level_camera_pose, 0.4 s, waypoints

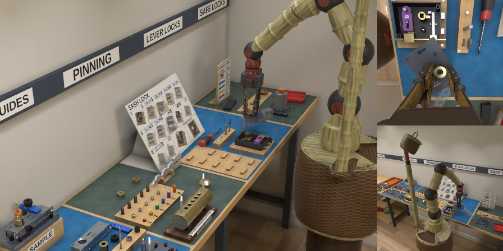R 276 1023 2304, 0 100 1, -91 0 42, 28. Base. Camera 1137, 0 43 90, 100 0 0
R569756826500600501409500542028 B500500500

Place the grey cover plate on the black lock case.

R566755809500600501400500493019
